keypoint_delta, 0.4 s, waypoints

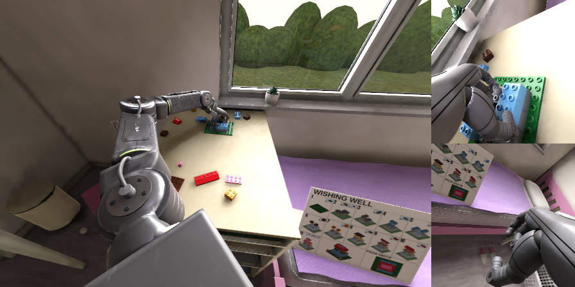R 571 414 -255, 0 100 0, 73 0 68, 22, tips 14 15 90, 13 63 92, 5 37 62, -8 34 55, -18 33 50. L 31 444 663, 3 100 0, -81 3 -59, 17, tips 14 -19 89, 14 -59 90, 5 -38 54, -8 -36 48, -18 -35 43. Base. Head 55 41. Camera 1300, 0 66 75, 100 0 0

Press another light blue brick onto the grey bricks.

R501499503496501496503501502t500500500i500500500m500500499r500500499l500500500 L500499501512499508488500491t500493499i502511497m500500501r500500500l500500500 B500500500
